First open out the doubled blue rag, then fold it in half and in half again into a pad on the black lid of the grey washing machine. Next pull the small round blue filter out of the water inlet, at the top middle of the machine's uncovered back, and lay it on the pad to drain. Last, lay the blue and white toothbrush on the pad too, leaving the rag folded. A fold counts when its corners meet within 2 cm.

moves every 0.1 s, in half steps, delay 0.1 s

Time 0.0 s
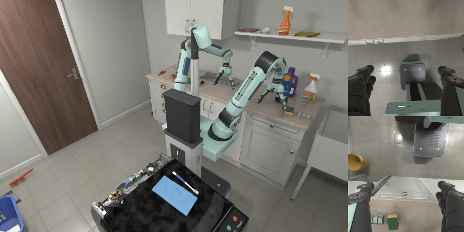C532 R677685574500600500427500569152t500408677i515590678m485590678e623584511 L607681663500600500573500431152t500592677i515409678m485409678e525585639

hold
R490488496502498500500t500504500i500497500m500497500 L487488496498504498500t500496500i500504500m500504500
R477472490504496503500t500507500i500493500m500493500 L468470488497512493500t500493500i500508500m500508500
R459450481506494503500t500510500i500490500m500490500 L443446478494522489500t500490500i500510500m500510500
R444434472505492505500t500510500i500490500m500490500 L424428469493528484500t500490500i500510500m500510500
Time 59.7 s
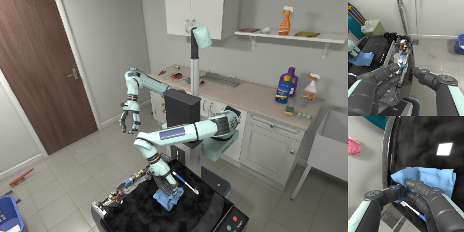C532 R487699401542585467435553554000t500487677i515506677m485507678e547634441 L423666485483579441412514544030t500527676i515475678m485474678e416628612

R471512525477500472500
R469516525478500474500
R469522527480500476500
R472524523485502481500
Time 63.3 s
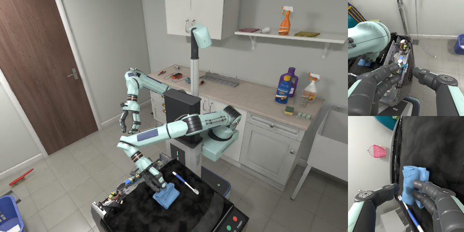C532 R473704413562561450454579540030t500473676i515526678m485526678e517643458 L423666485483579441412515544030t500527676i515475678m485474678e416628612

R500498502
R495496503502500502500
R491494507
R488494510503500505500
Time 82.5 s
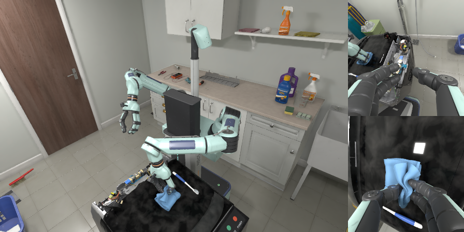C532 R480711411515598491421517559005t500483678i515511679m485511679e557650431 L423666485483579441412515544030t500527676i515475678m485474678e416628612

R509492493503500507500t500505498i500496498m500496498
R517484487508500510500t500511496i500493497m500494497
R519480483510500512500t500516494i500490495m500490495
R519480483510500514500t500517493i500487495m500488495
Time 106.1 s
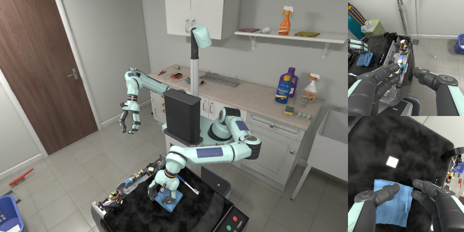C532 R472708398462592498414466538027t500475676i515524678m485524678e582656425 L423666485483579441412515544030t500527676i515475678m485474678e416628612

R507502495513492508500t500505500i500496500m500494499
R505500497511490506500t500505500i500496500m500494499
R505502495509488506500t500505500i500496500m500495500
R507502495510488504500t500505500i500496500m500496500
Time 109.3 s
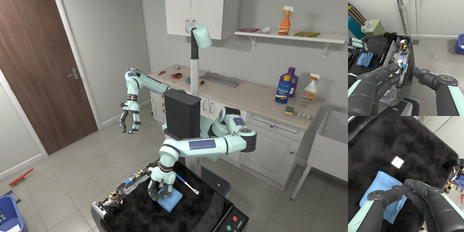C532 R470705400471595490406473519000t500494677i515505677m485508680e577647428 L423666485483579441412515544030t500527676i515475678m485474678e416628612

R493498507
hold
hold
hold
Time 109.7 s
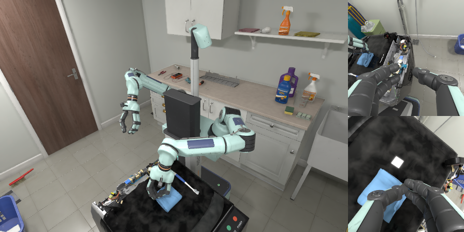C532 R469705401471595490406473519000t500494677i515505677m485508680e576647428 L423666485483579441412515544030t500527676i515475678m485474678e416628612

L519508483498500502500
L541520462495502503500
L566530438495504505500
L580536423495506507500e510480406
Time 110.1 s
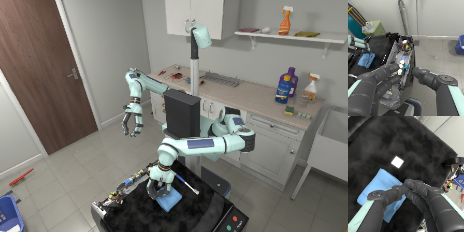C532 R469705401471595490406473519000t500494677i515505677m485508680e576647428 L429669480481577439412514545030t500527676i515475678m485474678e416627608

L590540416492506509500e498512382
L590540416490506508500e493542367
L590542416490506508500e507534365
L592542416490506508500e531512369
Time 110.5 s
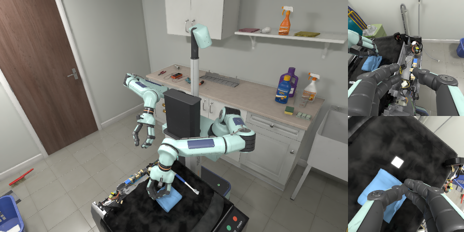C532 R469705401471595490406473519000t500494677i515505677m485508680e576647428 L447677462474573437413511548030t500527676i515475678m485474678e416628585

L592540416490506508500e547504372
L590540416493506507500e555510371
L590542414493506507500
L592542412490506508500
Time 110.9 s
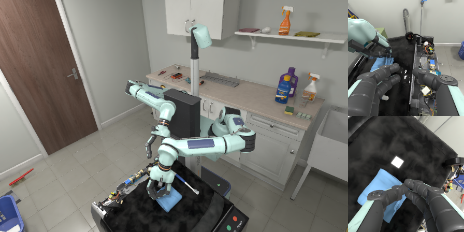C532 R469705401471595490406473519000t500494677i515505677m485508680e576647428 L466686445467568434415509552030t500527676i515475678m485474678e425631557

L594544413490506508500
L594544413490506508500
L577544420493506507500
L552544434493504505500e559552429
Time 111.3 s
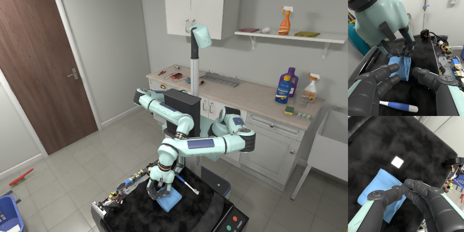C532 R469705401471595490406473519000t500494677i515505677m485508680e576647428 L485695426460562432417507555030t500527676i515475678m485474678e443636531

L521544449495502503500e525572451
L497546461e499584469
L486542473e489570484
L490536486
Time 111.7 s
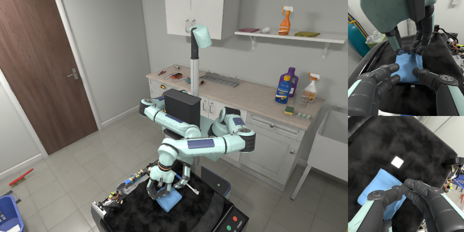C532 R469705401471595490406473519000t500494677i515505677m485508680e576647428 L489705416458560432418507557030t500527676i515475678m485474678e451649520

L494526497
L496520501e498500502
L498512502e502490502
hold
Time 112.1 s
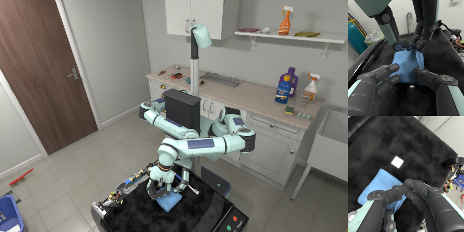C532 R469705401471595490406473519000t500494677i515505677m485508680e576647428 L487710415458559431418507557030t500527676i515475678m485474678e450655519

hold
hold
hold
L500502500
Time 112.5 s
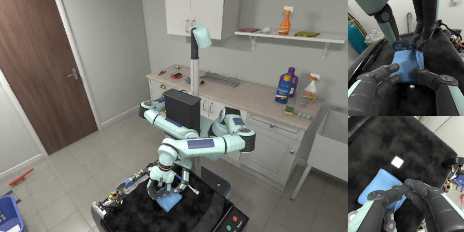C532 R469705401471595490406473519000t500494677i515505677m485508680e576647428 L488710415458559431418507556030t500527676i515475678m485474678e450654519

L500504500t500500501
R499500504
R497500508 L500502502
R496498511 L500502502
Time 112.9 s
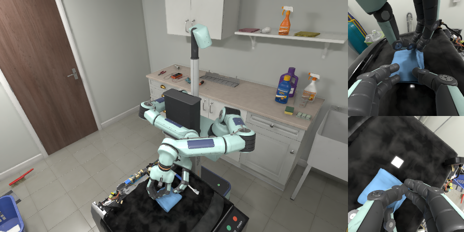C532 R469705402470595490406473519000t500494677i515505677m485508680e576647428 L488711415458559431418507557030t500527677i515475678m485475678e450654519

R496498511
R496498511 Lm500500501
R496500510
R497500506
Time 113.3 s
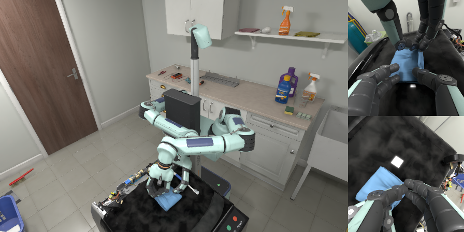C532 R468705404470595490406473519000t500494677i515505677m485508680e575646428 L488711415458559431418507557029t500527677i515475678m485474678e450654519

Lt500501500
hold
hold
R500500500504500503500t500510495i500496498m500489495
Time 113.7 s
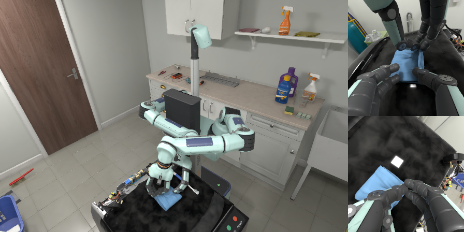C532 R468705404471595490406473519000t500494677i515505677m485508680e575646428 L488711415458559431418507556029t500527677i515475678m485475679e450654519

R500500500505500505500t500498498i500506500m500501497 Lt500501500
R500500502505500505500t500487499i500517501m500513498 Lt500501499m500500499
R497500504502502502500t500486500i500518501m500518499
R495500505500508502500t500479501i500516501m500518500
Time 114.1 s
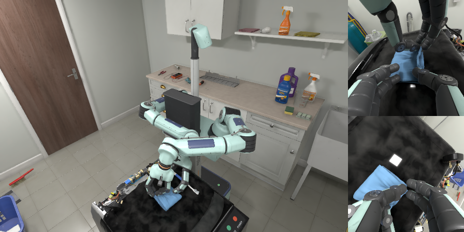C532 R467705405468594493406470518004t500487676i515514677m485514677e576647428 L488711415458559431418507556029t500527676i515475678m485475678e450654519

R493500507499514504500t500488501m500509501 Lm500499500
R490498508497516504500t500494500i500504500m500503500 Lt500501501
R488498510498516502500
R488498512498514502500m500499500 Lt500499500i500502499m500501500
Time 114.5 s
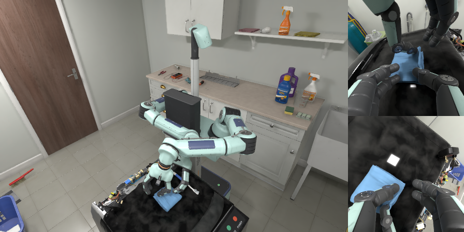C532 R466705406465594495409468527031t500473677i515525678m485526678e576649427 L488711415458559431418507556030t500527676i515475678m485474678e450654519

R488498510496512501500 L500498500t500496499i500505499m500504499
R490498508496510499500 L504490501i500504499e498504500
R490496508496510499500 L508480503t500498500m500503500e500498500
R495488505 L507468509i500501500e503472507
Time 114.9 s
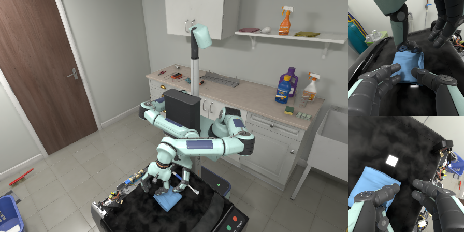C532 R463704408465594495412469536030t500473676i515526678m485526678e575651427 L488710415458560432418507556023t500524675i515478677m485477677e450654519

R500478500498504500500 L503454517500498500500e503440517
R507468497496504497500 L484450536502498498500t500503501i500496501m500497501e483426538
R509462495497504495500 L459456550505498495500e460436556
R524468488497502493500 L436458566507496493500e434454576
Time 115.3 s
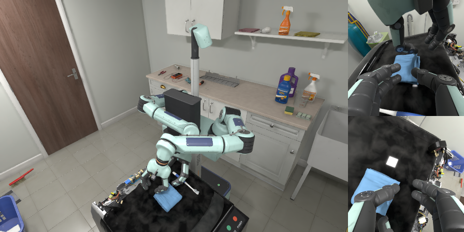C532 R464699408466594495413471540030t500473676i515526678m485525678e574648428 L487701421459560431417507556025t500525676i515477678m485477678e449644523

R547476478497502493500 L422454578507494493500
R566482469499502492500 L414452587507494493500m500499500
R573486466501502492500 L412450588508494491500
R564490471501500492500 L412452588510494492500
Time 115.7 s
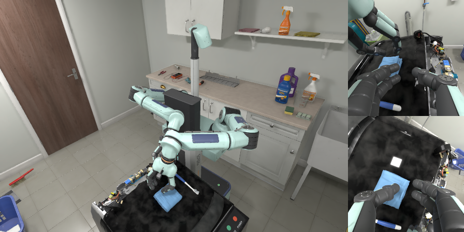C532 R474694403471595494412476542030t500473676i515526678m485525678e579644429 L470691437465565433415509552029t500526677i515475678m485475678e433635542

R548494478499500494500 L412452588510494492500
R528496489 L410452588510494492500
L409452590508494491500
L410452588507494493500e464500628
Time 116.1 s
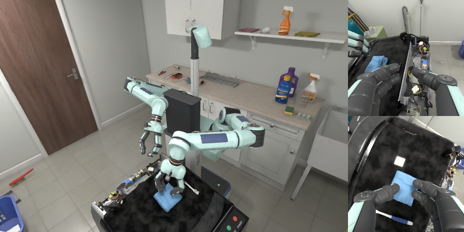C532 R484693399473596494412478542030t500473676i515526678m485525678e585642429 L452681456473571436414511549029t500526677i515475678m485475678e420630569

R500502500 L410452588509494493500e473508621
L410452588510494492500e480512614
L410452588508494491500e487514607
L422458576507496493500e493512586
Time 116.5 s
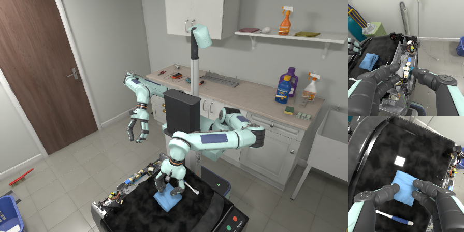C532 R484693399474596494412478542030t500473676i515526678m485525678e586642429 L434672475480576438412514546029t500527677i515475678m485475678e414631596

L439468556507496495500
L466480533
R500500498
L495498503
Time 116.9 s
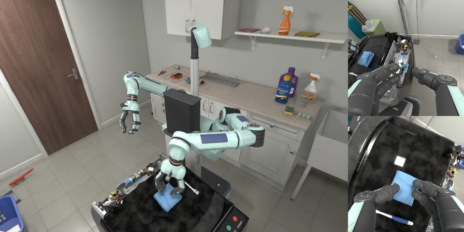C532 R484693399474596494412478542030t500473676i515526678m485525678e586642429 L423666485484579441411515544029t500527677i515475678m485475678e413633609

hold
hold
hold
R486508502498500498500
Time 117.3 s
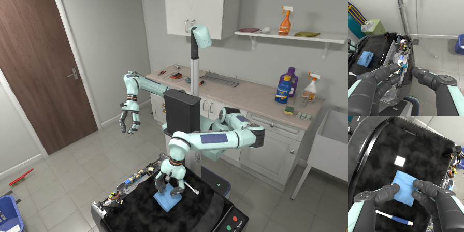C532 R484693399474596494412479542030t500473676i515526678m485525678e586642429 L423666485484579441411515544029t500527677i515475678m485475678e413633610

R469518501494500497500
R451530502490500496500
R441536502487500496500
R446538505487500496500
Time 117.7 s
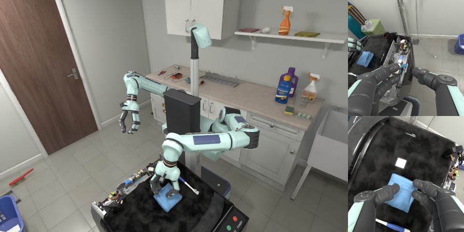C532 R476698399476597489411483543030t500473676i515526678m485525678e580643429 L423666485484579441411514544029t500527677i515475678m485475678e413633610

R461534503489500494500
R481528503491500494500
R493524503493500495500
R499520504493500495500
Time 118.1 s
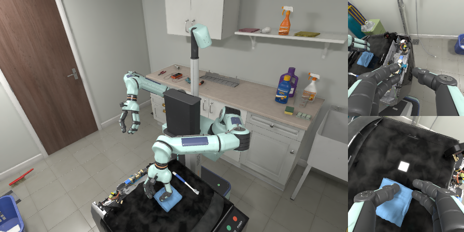C532 R469705399480596482411490544030t500473676i515526678m485525678e570646429 L423666485484579441411514544029t500527677i515475678m485475678e413633610

R503518505493500493500
R504512503495500495500
R504508501497500495500
R502504500498500498500
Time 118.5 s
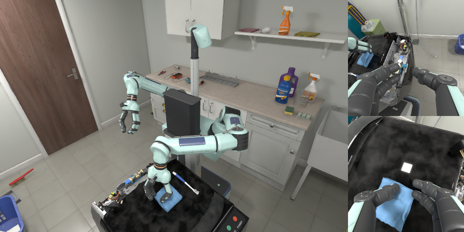C532 R470708400484596478410496544030t500473676i515526678m485525678e568646429 L423666485484579441411515544029t500527677i515475678m485475678e413633610

hold
hold
hold
R500492500
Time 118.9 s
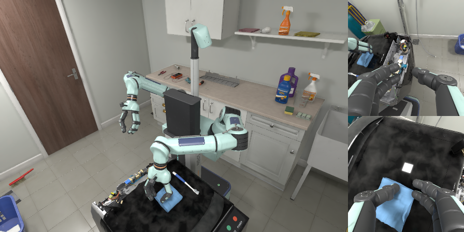C532 R470709400485596478410496544030t500473676i515526678m485525678e568646429 L423666485484579441411515544029t500527677i515475678m485475678e413633610

R502486500
R504476499
R507470497
R511468498
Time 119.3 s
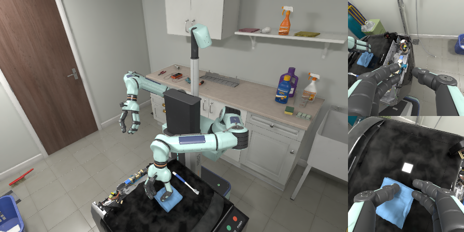C532 R470705400485596478410496544030t500473676i515526678m485525678e568644430 L423666485484579441411515544029t500527677i515475678m485475678e413633610

R518468499
R532466502
R540466505
R538474505
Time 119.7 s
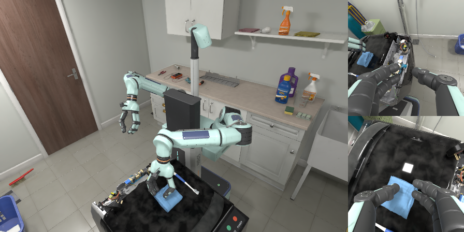C532 R475698400485596478410496544030t500473676i515526678m485525678e572640431 L423666485484579441411515544029t500527677i515475678m485475678e413633610

R528482503
R514490500
R504496501
hold
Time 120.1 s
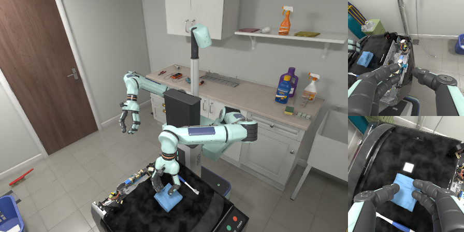C532 R480695400485596478410496544030t500473676i515526678m485525678e578636432 L423666485484579441411515544029t500527677i515475678m485475678e413633610

hold
hold
Le495512495
Le486530487
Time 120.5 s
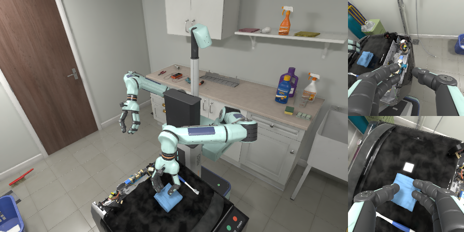C532 R480695400485596478410496544030t500473676i515526678m485525678e578636432 L423666485484579441411514544029t500527677i515475678m485475678e413633610

Le481542480
Le481542479
Le482544477
Le482548475
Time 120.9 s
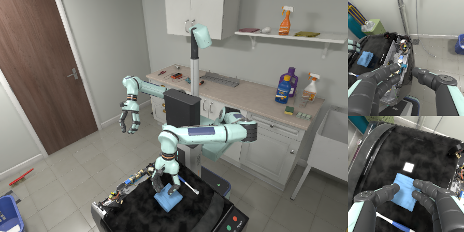C532 R480695400485596478410496544030t500473676i515526678m485525678e578636432 L423666485484579441411515544029t500527677i515475678m485475678e409641606

Le484548473
Le488542474
Le489542472
Le491540470
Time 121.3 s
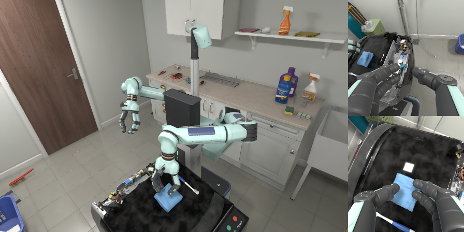C532 R480695400485596478410496544030t500473676i515526678m485525678e578636432 L423666485484579441411515544029t500527677i515475678m485475678e406651601

Le493538470
R502500500 L502498502t500501500i500499500m500499500e494536475
R515498505502494500500 L507484517502494502500t500505500i500495500m500496500e500500502
R532496514508486499500e526490502 L515466541505488507500t500506500i500494500m500494500
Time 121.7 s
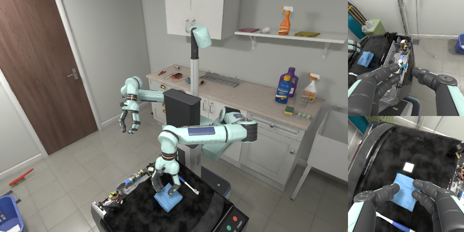C532 R480695400485596478410496544030t500473676i515526678m485525678e578636432 L423665486484579441411515543030t500527677i515475678m485474678e404659595

R555494524512478500500 L524440571506480511500t500505500i500495500
R570492528516472501500 L533424593508472514500i500497500
R580492530520468499500 L535414603510468514500
R582492532520468499500 L539412604512468514500
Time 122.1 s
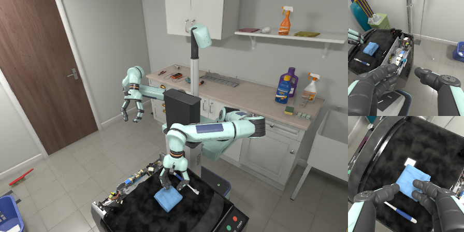C532 R493694406488598485404492527030t500473676i515526678m485525678e586632433 L429652502487580442404505529041t500533677i515469678m485469678e406650605

R580494532520468499500 L539414602512468514500
R580494532520468499500 L543416603512468514500
R580494532520466499500 L547422604510468512500e536446559
R582494530520466499500 L555428603508466512500
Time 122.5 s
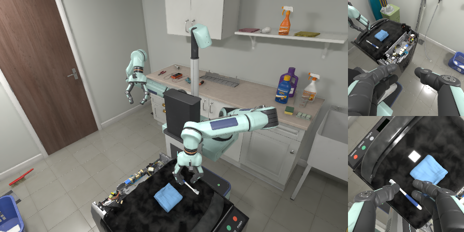C532 R510692413490599496401490503030t500473676i515526678m485525678e601624439 L437634524491583445400493506042t500533677i515469678m485469678e413637620

R582494530522468500500 L562436600507466509500
R578492530520468499500 L570444599507466509500
R567494526516474499500 L578452599507466509500
R549496521512480500500 L585456598505466507500
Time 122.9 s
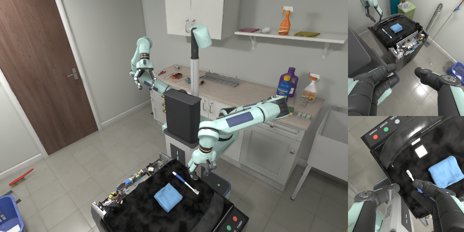C532 R526691419489599507403491478030t500473676i515526678m485525678e615617447 L451622545498584446403485481042t500533677i515469678m485468678e420629632

R527498511508490499500 L589462597503466505500
L595468596503466505500
L595470596503466505500
L597472596503464505500
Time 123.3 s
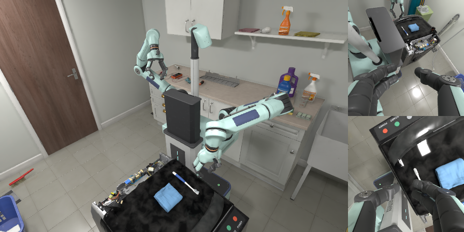C532 R531690421488599511405492471030t500473676i515526678m485525678e620615452 L470614566506585447411481458042t500533677i515468678m485468678e428625643

L599476596503464505500
L599484594505466505500
L600494590505466505500
L600502588505466505500e511482494
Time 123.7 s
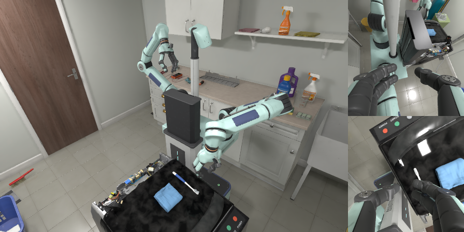C532 R531690421489599511405492471030t500473676i515526678m485525678e619615451 L491610586515586451425477438042t500533677i515468678m485468678e434621649

L601512586505464507500e505480485
L601522585505464507500e507478481
L603534585505466507500e508474479
L603542583505466507500e510470475
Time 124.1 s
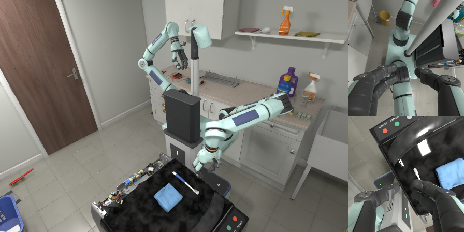C532 R531690421489599511405492471030t500473676i515526678m485525678e619615451 L509612602520588456442475423042t500533677i515468678m485468678e437616647

L604548581505466507500e517462472
L604550579505466507500e526458470
L606550581505466507500e537452472
L603550583507466507500e547448476
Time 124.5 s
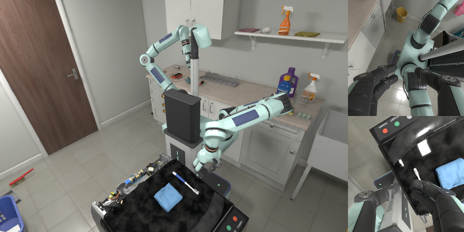C532 R531691421489599511404492471030t500473676i515526678m485525678e619615451 L534623621524590464466473410042t500533677i515468678m485468678e441609642

L597550586507466507500e550448478
L588552588505468505500e554452481
L577554593506468503500e552458483
L566554599508470503500e553462485
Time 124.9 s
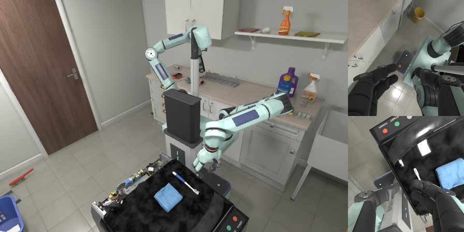C532 R531691421489599511404492471030t500473676i515526678m485525678e619615451 L553634639525593473489474404042t500533677i515468678m485468678e453597638

L553554607508470501500e551468487
L541556613508472499500e551472488
L528558619508474499500e550474490
L519558623509474497500
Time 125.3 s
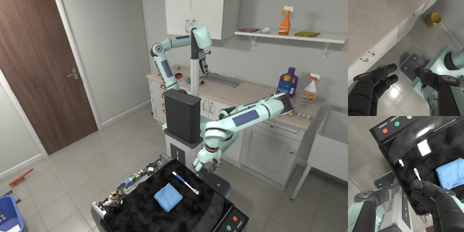C532 R531690421489599511404492471030t500473676i515526678m485525678e619615451 L564646662527595481510478403042t500533677i515468678m485468678e465590635

L513560624509474497500
L511560626509474497500
L509556623511476498500
L508554617510478500500
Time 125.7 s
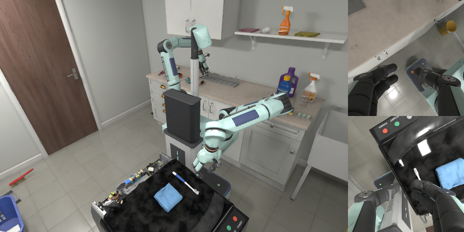C532 R531690421489599511404492471030t500473676i515526678m485525678e619615451 L566659688529595490527482405042t500533677i515468678m485468678e481583632

L506552615510478500500
L508554617511478498500
L508556619509478497500
L507556621509478497500
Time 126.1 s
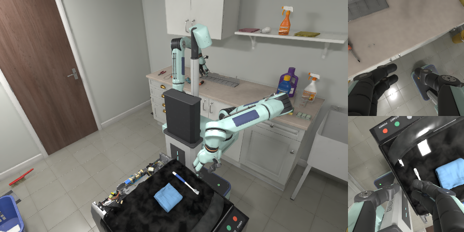C532 R531691421489599511404492471030t500473676i515526678m485525678e619615451 L568670712530595500541487410042t500533677i515468678m485468678e505581634

L509558623511476498500
L511560626511476498500
L510560628511476498500
L510560630511476498500
